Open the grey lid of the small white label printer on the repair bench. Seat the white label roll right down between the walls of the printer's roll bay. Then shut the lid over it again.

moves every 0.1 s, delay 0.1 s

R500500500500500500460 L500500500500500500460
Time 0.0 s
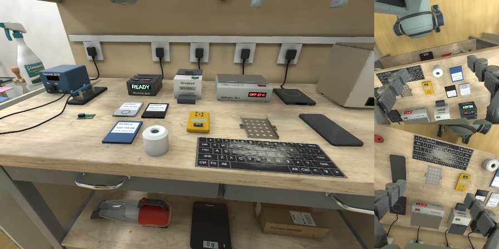C531 R545496336500600500401500510116e581459263 L472499290500600500400500510116e397468266

R497504506504497500460 L501502508501500500460
R491510514509493500460e510506503 L504505520503500500460
R487515520512490500500e517511507 L506509533506500499500
R487516522514488500500e520514509 L508511543508500499500
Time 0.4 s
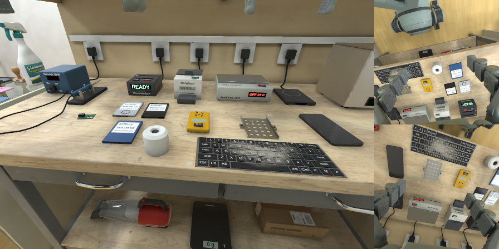C531 R542499340500600509400500503115e583460263 L474500296500600503400500510112e397468268

R486515522515488500460e521515509 L509512548509500499460
R486515522515488500460e517512507 L510513550509500499460
R486515522515488500460e512508503 L509513550509500499462
R486515522514488500460e510507501 L509513550509500499500
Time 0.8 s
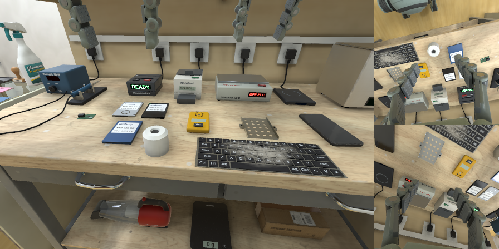C531 R536506350497595530401502484068e590466267 L477506317502599515400500510075e401469274

R486515522514488501460e509507502 L510512550510500499500
R486516522514488501460 L510512551510500499500
R486516521515489500468 L509512550510500499500e511504515
R486515521515488500500 L509513550509500499500e512504515
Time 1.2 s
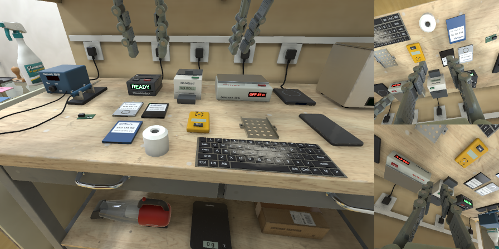C531 R530513360489586549406507468010e594469268 L481511339503596528400500510043e406471282

R486515521514488500500 L510513550510500499500e513505516
R487516522514489500500 L510513551510500499500e513506516
R486516522515488500500 L509512551510500498500e514507517
R486515522515488500500 L510512550510500498500e514509517
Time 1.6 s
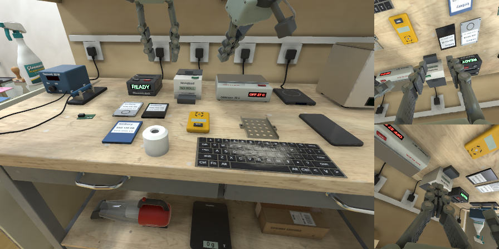C531 R523520369479574564413516454000e597472271 L485517361504591540400500510043e412473289

R487515521514488500500 L510512550509500499500e516510518
R487514520514489500500 L509512551509500499500e517510518
R488513519514489500500 L511512550510500499500
R488511519515488500500 L512513549511500499500
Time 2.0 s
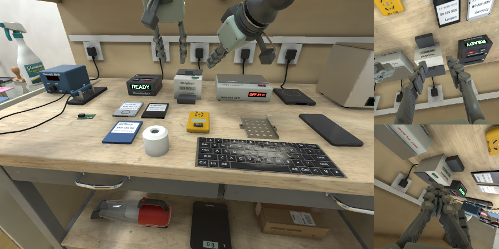C531 R517526378467559574422528444000e598477275 L490522384505586552400500510043e420477298

R485513523515488500500 L515515547510500499500
R479515528514488500500 L519516545507500499500
R478514529513489500500 L520515537506500499500
R481510526512491500500 L519512527505500499500
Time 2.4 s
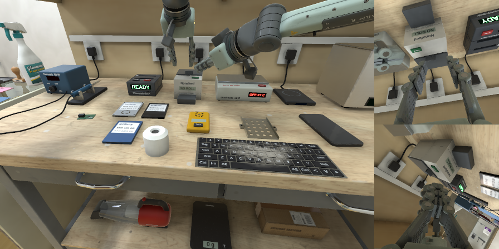C531 R508532389453542577434541437000e598485283 L497529404505579561400499509043e430484306

R488505517509494500500 L513506516
R496501508 L506502507
R500499502
hold
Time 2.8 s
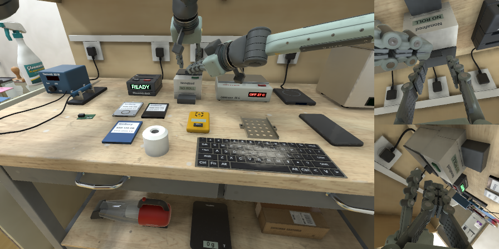C531 R504534395447534577438547437000e597495291 L501532410506577563400500509043e438488310

hold
hold
R496505505 L500503501
R493510510 L500507503
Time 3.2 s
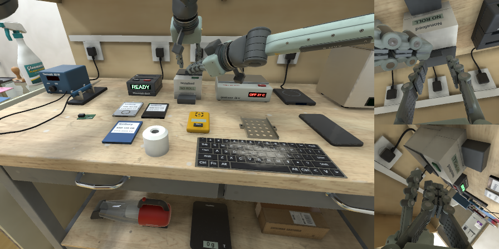C531 R504534395447534578438547437000e597495291 L501532410506577564400500509043e438488310

R492513511 L500510504501501500500
R494513508 L500509504
R497512504 L500508503
R499510502 L500508504e502501500
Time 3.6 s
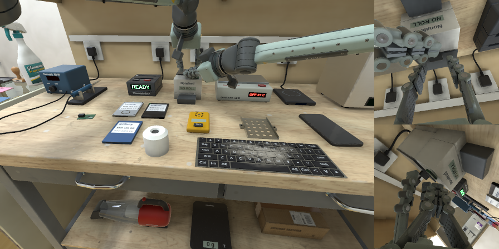C531 R501539399447534578438547437000e594500295 L501536411506576564401500510043e437490311

R500509501 L500505502
hold
R500509501
L500501501500500499477
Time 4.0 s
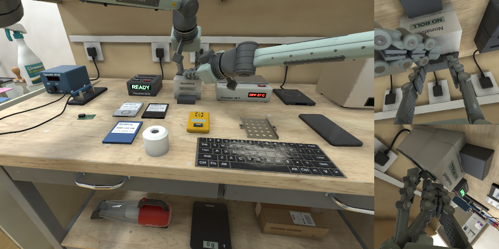C531 R501539399447533578438547437000e595502296 L501537412506576565401500510043e438490312

hold
hold
hold
hold
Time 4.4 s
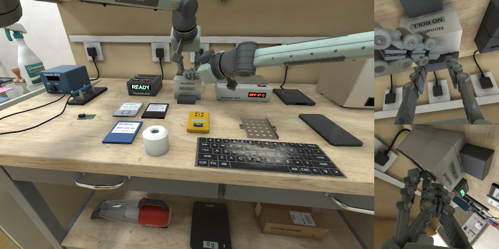C531 R501539399447533578438547437000e595503296 L501537412507576565401500510035e437490312

hold
hold
hold
hold
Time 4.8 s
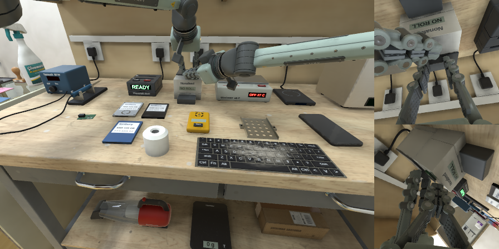C531 R501539399447533578438547437000e595503296 L501537412507576565401500510029e437490312

hold
R500510501 L501499501
R500512501 L501496501
L501493501
L501490501500500500500
L501487502
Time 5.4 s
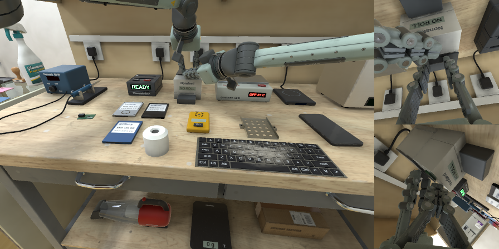C531 R501539399446532578438547438000e595503296 L501537412507577564401500510029e438490312

L501489502
hold
hold
hold
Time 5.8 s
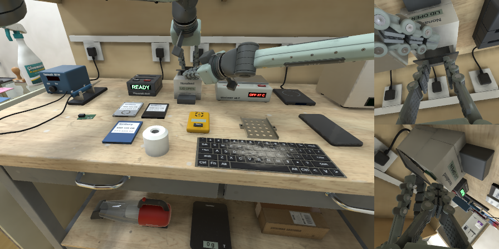C531 R501539399446532578438547438000e596503296 L501533413507576564401500510029e439490311

L501493503500500500505
L501486507
L502484510
L502484512
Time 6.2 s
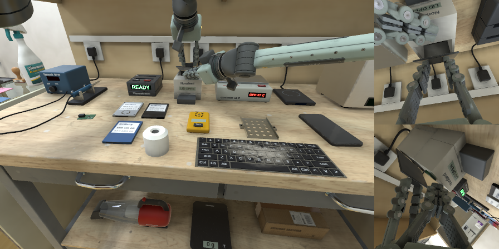C531 R501539399446532578438547438000e596503296 L501529414506577564401500510030e441490312

L502486513
L502488514
L502490513
L502493511501500500512
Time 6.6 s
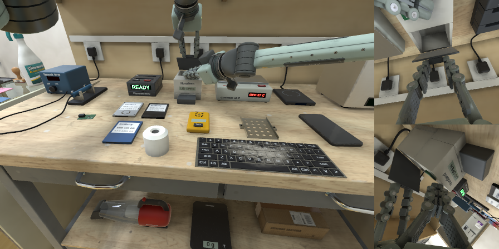C531 R501539399446532578438547438000e596503296 L502523420506577564401500510030e448492313

hold
L501499503
hold
L500501501
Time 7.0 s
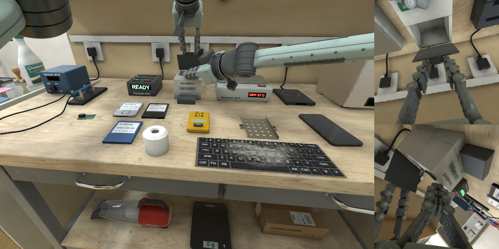C531 R501539399447532578438547438000e596503296 L502522421506577564401500510031e452493314

hold
L498500500
L498492492502500499500
L498486483504500499500
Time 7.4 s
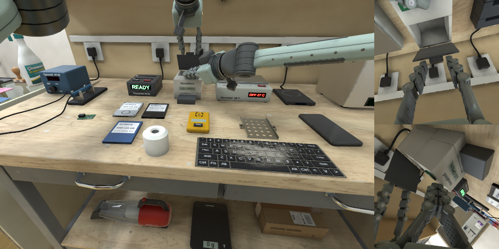C531 R500539399446532578438547438000e595503296 L502521421506576565401500510042e451492313

L497498476506500499500
R500512501 L496517472507500500500
L497529484507500499500
L501533504507501499500e490502500
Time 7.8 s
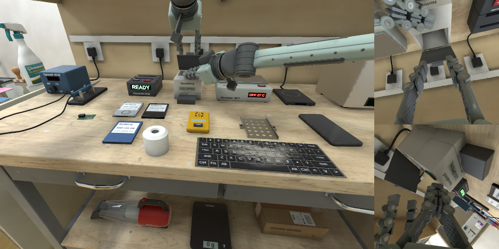C531 R501539399446532578438547438000e596504296 L501522410507568573400500510042e436484308

L503524518504501499500
L504506524
L503493526500500500500
L503490527
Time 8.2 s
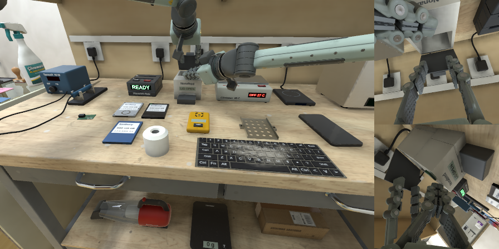C531 R501540399447532578438548438000e596504296 L502528417509564576401501511042e436487310

L503492528
L503496528
L502500519
L501501508
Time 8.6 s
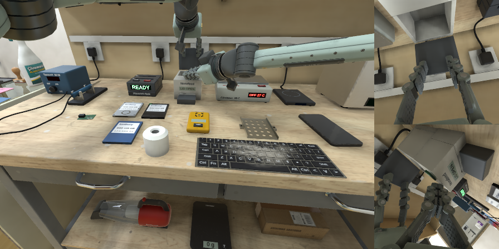C531 R501540399447532578438548438000e596504296 L503525428508564576401500511042e446494314

hold
hold
hold
hold
L499502502
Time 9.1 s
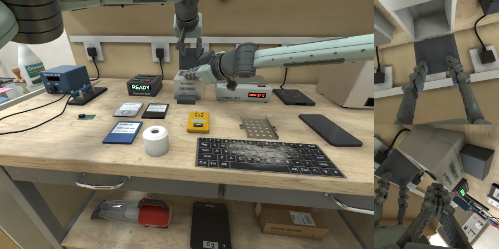C531 R501540399447532578438547438000e596504296 L503525429508564577401500511042e448495315

L499503503
hold
hold
R500510501 L500501499500500500530
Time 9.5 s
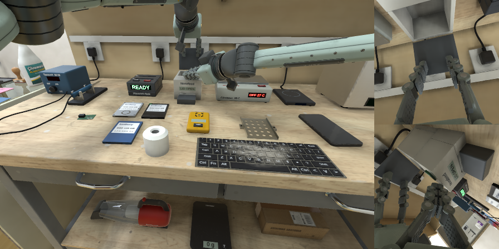C531 R501540399447532578438547438000e596504296 L503525430508564577401500510042e448495315

R500498500 L496497488
R501485496497501499540 L491491475
R507476481494502498540 L489487466498502499500
R512478464490502497540 L490488462496506497500
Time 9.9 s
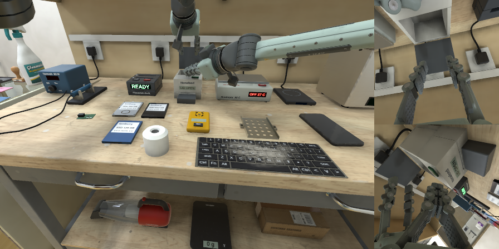C531 R501535397448535577438546437000e594498294 L501522422509564577401500511044e441490311

R510488458487503496540e493448464 L491493464493509495500e460490486
R502497457485504495540e497468474 L492496467491512494500
R492504456484504495540e497481484 L494496467490514494500
R486507455483504495540e493485490 L493497467489515493500
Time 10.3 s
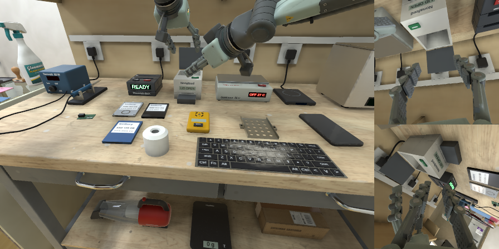C531 R504531382453550572437538432027e593478281 L497519408522569569403508523072e424485305

R483509455482504495540e489487493 L493497467490515493500
R482510454482504495527e487488495 L493497466490514493500
R481510453483503495500e486490497 L493497466490514493500
R481509453483503496500e485491498 L493496466490515493500
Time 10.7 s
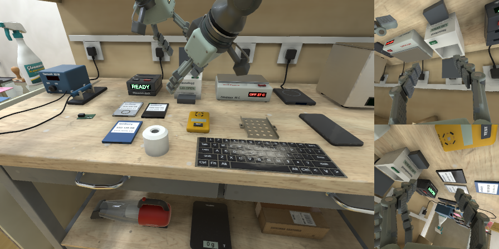C531 R497534359463572558434523428082e589472277 L494517391545574550413524542072e410490302

R482509453482504496500e484492500 L493497466489515493500
R482509454483504495500e483493502 L493497466489514493500
R482509455483503495500e481494503 L493496466490514493500
R483508457484503496500 L493496467490514493500
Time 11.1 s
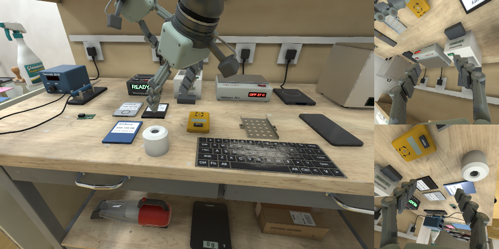C531 R490537342470585542431511428082e582468276 L491516378559575530425538554072e400496300

R486506465487503497500 L494496470491513494500
R490505474490502498500 L495497475493511495500
R495503486494501499500 L497499486495507497500
L499500496
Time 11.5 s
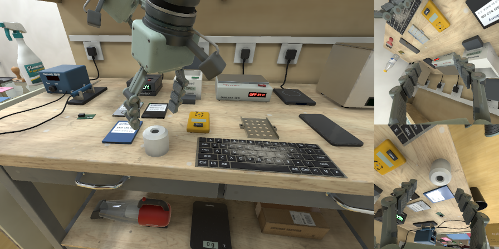C531 R484540325476594525428501430082e575466277 L488514364570571508440552561072e395501298

hold
hold
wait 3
L501499499
hold
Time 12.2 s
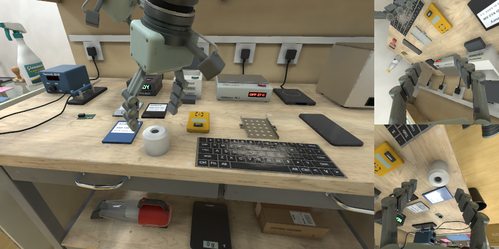C531 R484540325476594525428500430082e575466277 L488514364570571506441553561072e395502299

hold
hold
R499509500
R499518500e496501502
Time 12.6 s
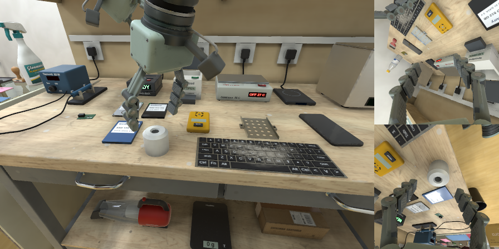C531 R484540325476594525428500430082e575466277 L488514363570571506441553561072e395502299

R500522499e495501503
R500520499e496502504
R500519500
R500517500
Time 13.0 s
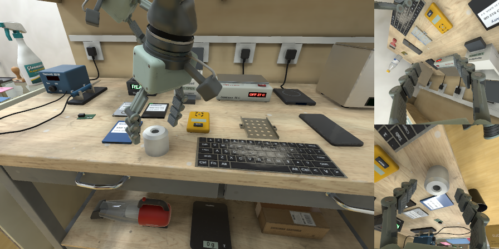C531 R483548325476594525428500430082e574467279 L488514363570571506441553561072e395501299

R500510500
R500503500
hold
R500500500500500500468
hold
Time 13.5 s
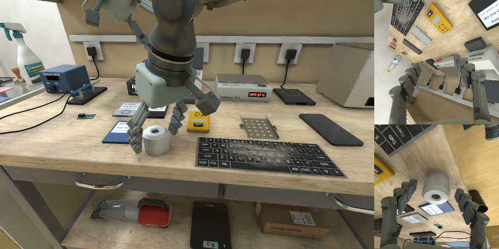C531 R483554325476594525428500430082e573468280 L488514363570571506441553561072e395501299

hold
hold
hold
hold
hold
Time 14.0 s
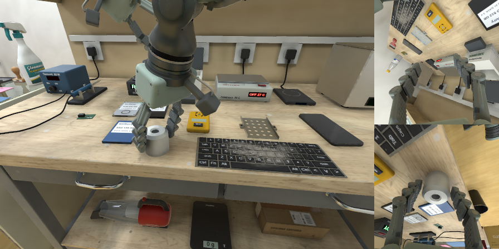C531 R483553325476594525428500430056e573468280 L488514363570571506441553561072e395502299

hold
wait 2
R500486501504500504500
R500473502509500508500
R503472507511500510500e521491479
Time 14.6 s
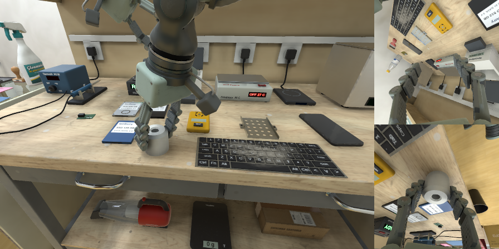C531 R483551325474593527428500430053e575467279 L488514363570571506441553561072e395501298

R505478513512500511500
R508484517512500512500
R509487517512500512500 L500500500
R509489519512500512500e520502489
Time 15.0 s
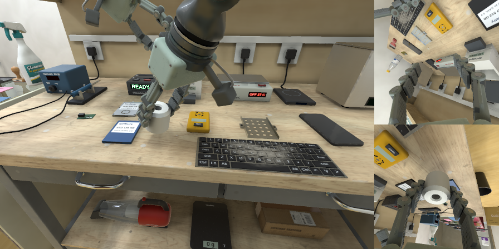C531 R485541330459581543428500430053e584465271 L488514363570571506441553561072e395502299

R510490520512500512500e521507494
R511490520512500512500e524513499
R510489519512500511500e527521505
R509489519512500511500
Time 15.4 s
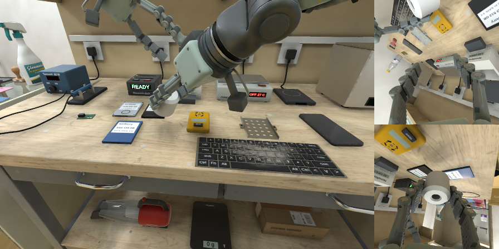C531 R490536339445562556428500430053e594468268 L488514363570571506441553561072e395502299

R509489520513500512500
R510489520513500512500
R511489520513500512500
R510489519512500511500
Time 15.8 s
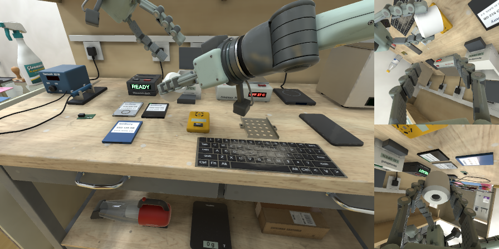C531 R494532348436541565428500430053e608485274 L488514363570571506441553561072e395502298

R510490517511500510500
R506494510507500506500
hold
hold
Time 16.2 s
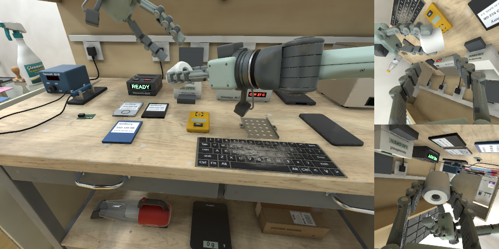C531 R498528354432522570429500430053e617504278 L488514363570571506441553561072e395501298

R500500500
L501501500
L503507497
L506514494499500499500
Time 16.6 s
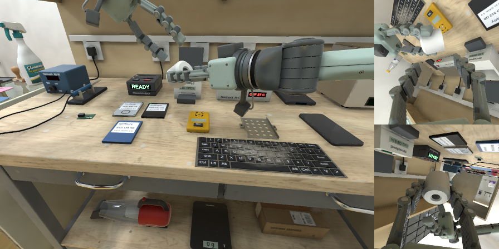C531 R498528354432521570429500430053e617504278 L489514363570571506441553561072e395502299

L506517493498500498500
L506515493e494504497
L503509495
L501502498
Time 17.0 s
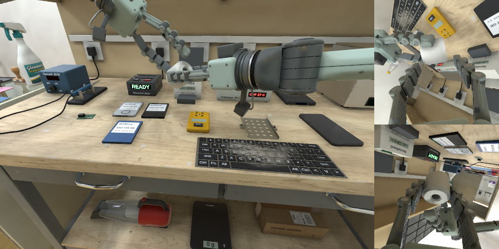C531 R498528354432521570429500430053e617504278 L491521361571570505442555560072e393504298

hold
L500500500500500500474
hold
hold
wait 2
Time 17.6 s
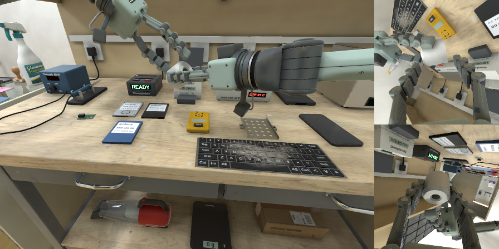C531 R498528354432521570429500430053e617505278 L491521360571570505442555560071e392504298

hold
hold
R500499500
hold
L500500500500500500496
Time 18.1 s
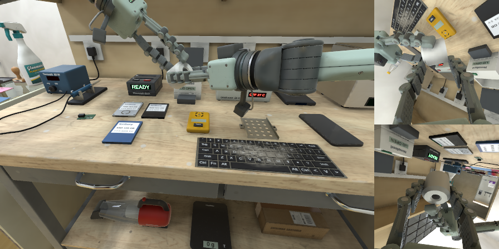C531 R498528355432521570429500430053e617504278 L491521360572570505442555560049e392504298

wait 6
R500500500500500501525
hold
hold
hold
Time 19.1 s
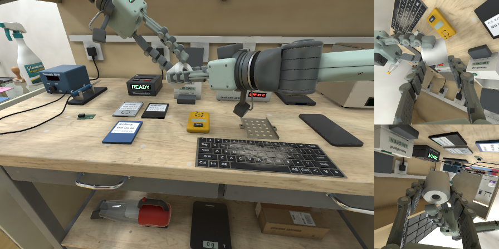C531 R497528355432521570429500430053e617505278 L491521360571570505442555560049e392504298

L500500500
hold
hold
hold
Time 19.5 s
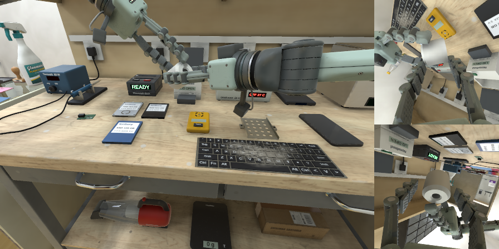C531 R498528355432521570428500430078e617505278 L491521360571570505442555560049e392504298

R504498496e504503496
R511493489e511505488
R518490483e517503479 L498499506500499501500
R524488482e519496470 L493498515501497502500
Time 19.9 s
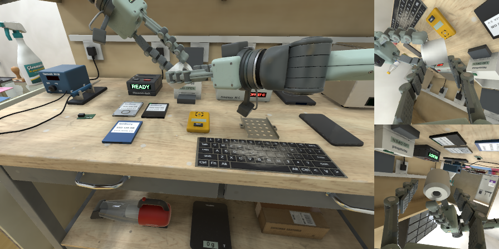C531 R500527352432521570428500430078e620506276 L491521360572570505442555560049e392504298

R526490486e517493468 L495499522503494504500
R523493493 L502500525505490507500
R516496498 L508501526507487509500
R507499499 L510501526508486510500
